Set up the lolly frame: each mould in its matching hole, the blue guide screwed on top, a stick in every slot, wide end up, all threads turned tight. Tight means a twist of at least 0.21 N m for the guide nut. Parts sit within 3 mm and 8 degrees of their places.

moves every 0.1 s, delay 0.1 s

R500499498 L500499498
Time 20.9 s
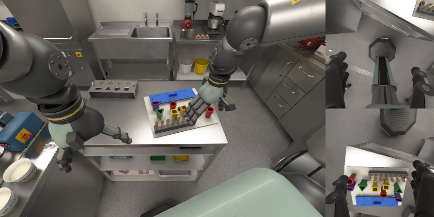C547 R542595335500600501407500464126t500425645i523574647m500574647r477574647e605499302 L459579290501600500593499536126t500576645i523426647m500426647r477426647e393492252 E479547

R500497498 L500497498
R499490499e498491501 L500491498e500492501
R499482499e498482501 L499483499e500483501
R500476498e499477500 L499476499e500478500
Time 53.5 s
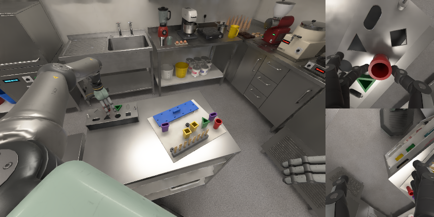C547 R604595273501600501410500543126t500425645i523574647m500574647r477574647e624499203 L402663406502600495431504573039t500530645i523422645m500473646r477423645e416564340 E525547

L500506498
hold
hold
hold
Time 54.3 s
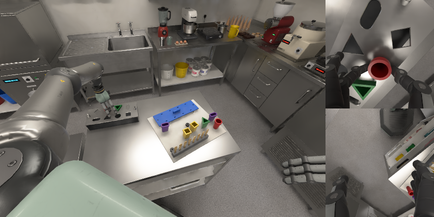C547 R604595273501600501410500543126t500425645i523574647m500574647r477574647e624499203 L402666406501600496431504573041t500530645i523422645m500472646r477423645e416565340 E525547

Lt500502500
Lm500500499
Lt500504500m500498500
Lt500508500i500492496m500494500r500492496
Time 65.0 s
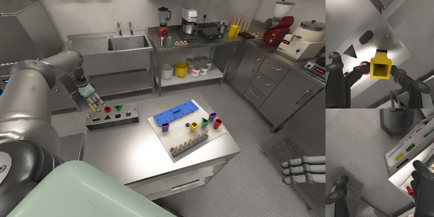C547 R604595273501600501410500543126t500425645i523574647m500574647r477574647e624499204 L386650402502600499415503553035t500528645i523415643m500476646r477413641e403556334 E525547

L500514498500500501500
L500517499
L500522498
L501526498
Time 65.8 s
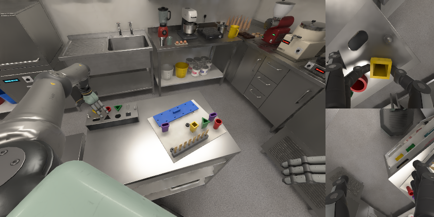C547 R604595273501600501410500543126t500425645i523574647m500574647r477574647e624499203 L385666402501600498415502553035t500528645i523415643m500476646r477413641e410566336 E525547

hold
hold
Lt500492498i500497498m500512497r500499499
Lt500497499i500499499m500504499
Lt500501500i500499500m500499500r500499500
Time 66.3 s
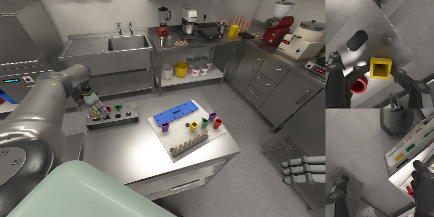C547 R604595273501600501410500543126t500425645i523574647m500574647r477574647e624499204 L386666402501600498415502553035t500528645i523415643m500476646r477413641e410567337 E525547

Lr500498499
Lt500501500i500498499
Lt500501500m500500499
Lt500504500i500497498m500497500r500498499
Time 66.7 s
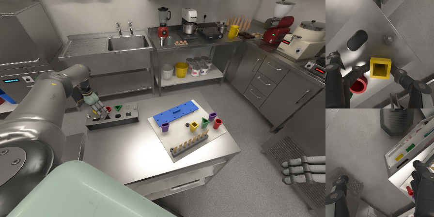C547 R604595273501600501410500543126t500425645i523574647m500574647r477574647e624499204 L385666402501600498415502553038t500530645i523415643m500474646r477413641e410567337 E525547

Lt500506500i500493495m500493500r500494496
Lt500506500i500490493
Lt500503500i500492494m500496500r500489492
L501497498t500501500i500487490
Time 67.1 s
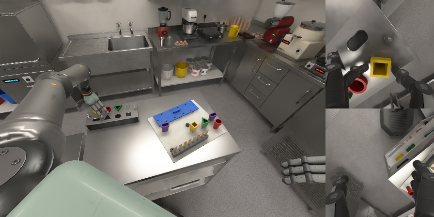C547 R604595273501600501410500543126t500425645i523574647m500574647r477574647e624499204 L385666402501600498415502553047t500534645i523412641m500469646r477409639e410567337 E525547

L501489498t500499500i500491493r500492494
L504479497i500489491m500501500r500493494
L517475493500503500500m500502500
L531475489500506500500t500495500i500497497m500507499r500498498
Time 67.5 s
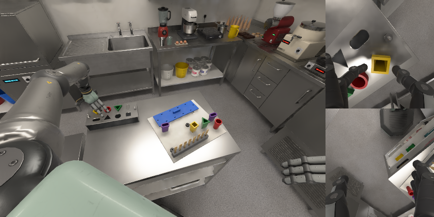C547 R604595273501600501410500543126t500425645i523574647m500574647r477574647e624499203 L386662402501600498415502553049t500535645i523402633m500468646r477400632e407563335 E525547

L546482486500508500500t500497500i500497497m500502500r500499499
L556490484500509500500t500496500i500498498m500505500e488488494
L560496483499510500500t500499500m500498501e498492499
L561498483499510499500e504495503
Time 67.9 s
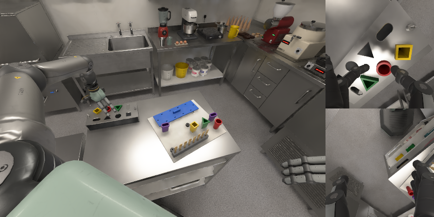C547 R604595273501600501410500543126t500425645i523574647m500574647r477574647e625499204 L404655398501600499421501562042t500532645i523401632m500472646r477398630e397555330 E525547

L560499483499510499500
L560499483500510499500i500496496m500499500
L559500482500510500500
L559499483500510500500i500497498
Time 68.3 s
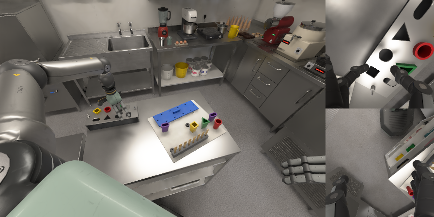C547 R604596273501600500410500543126t500425645i523574647m500574647r477574647e624499204 L431655390501600498432502573043t500531645i523401632m500470647r477398629e399554331 E525547

L560499483500511499500
L560499484500510499500i500496496
L559499484499510500500i500498498e534499516
L559499484500510500500e537499516
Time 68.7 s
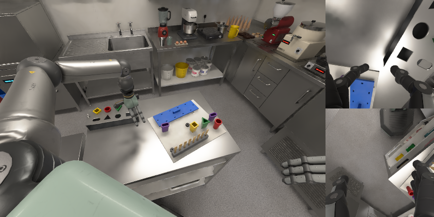C547 R604595273501600501410500543126t500425645i523574647m500574647r477574647e624500203 L460655383501600498446502584043t500531645i523398630m500470647r477398629e412554339 E525547

L559499484500510499500e539500516
L558499483500510499500
L554500484500509500500
L550500486500509500500
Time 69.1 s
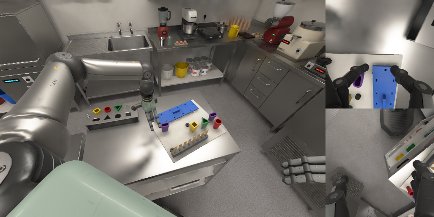C547 R604595273501600501410500543126t500425645i523574647m500574647r477574647e624499203 L486655376500600498459502591043t500531645i523397629m500470647r477398629e429555345 E525547

L542500489500507499500e536498506
L532501491500505499500e531492504
L519503494500504499500
L509504496
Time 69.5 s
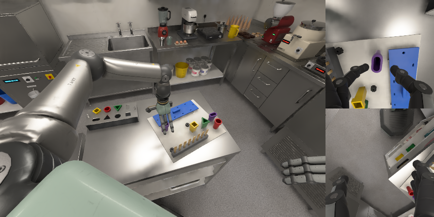C547 R604595273500600501410500543126t500425645i523574647m500574647r477574647e623499203 L503655372500600497468503595043t500531645i523397629m500470647r477398629e441553347 E525547

L502504498
L500501499500500500500
hold
hold
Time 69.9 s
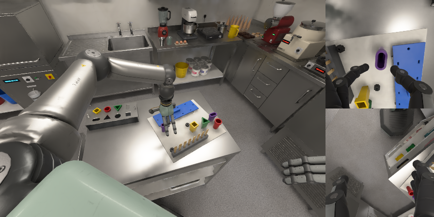C547 R604595273501600501410500543126t500425645i523574647m500574647r477574647e624499203 L505657371501600497469503595043t500531645i523397629m500470647r477398629e443554347 E525547

hold
hold
L498499500
L497499500
hold
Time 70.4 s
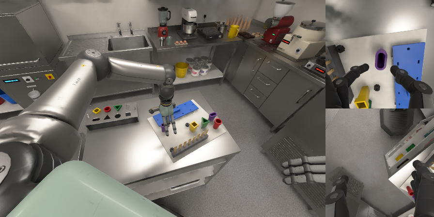C547 R604595273500600501410500543126t500425645i523574647m500574647r477574647e624499203 L504657372500600497469503595043t500531645i523397629m500470647r477398629e442554347 E525547

hold
hold
L499506499m500501500
L499514500t500499500m500502500
L499519500t500495500m500505500
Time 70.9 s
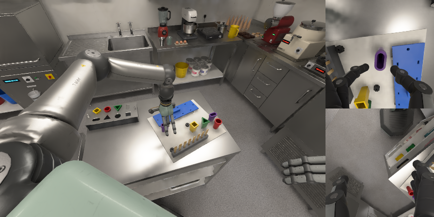C547 R604595273500600501410500543126t500425645i523574647m500574647r477574647e624499203 L504659372500600497469503595043t500531645i523397629m500470647r477398629e443555347 E525547

L499520500500499499500m500505500
L499515499
L499509499t500497500i500501501m500505499r500501501
L500504499t500499500i500500501m500501500r500500499
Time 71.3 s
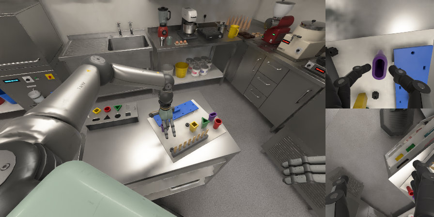C547 R604595273500600501410500543126t500425645i523574647m500574647r477574647e624499203 L504666372501600497468503595034t500527645i523397629m500475647r477398629e444559347 E525547

L499501498t500498500m500504499r500501500
Lt500499500m500499500r500499499
Lm500501500
Lt500496500i500499499m500504500
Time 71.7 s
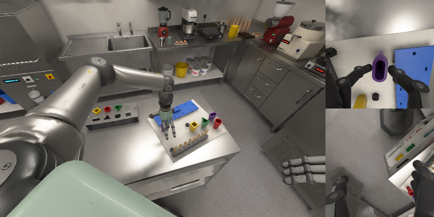C547 R604595273500600501410500543126t500425645i523574647m500574647r477574647e624499203 L504667372501600497468503595030t500525645i523398630m500477646r477398629e444560347 E525547

hold
Lt500496500
Lt500498499i500499499r500501501
Lt500495498i500501501m500510497r500505504
Lt500491497i500505504m500516494r500506505
Li500508506r500506505
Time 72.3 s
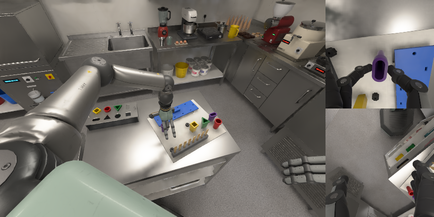C547 R604595273500600501410500543126t500425645i523574647m500574647r477574647e624499203 L504667372501600497468503595027t500523645i523399631m500479647r477398630e444559347 E525547

Lt500489497i500507506m500516494r500506505
Li500507505m500515495r500506505
Li500507504r500507505
Li500507504r500507504
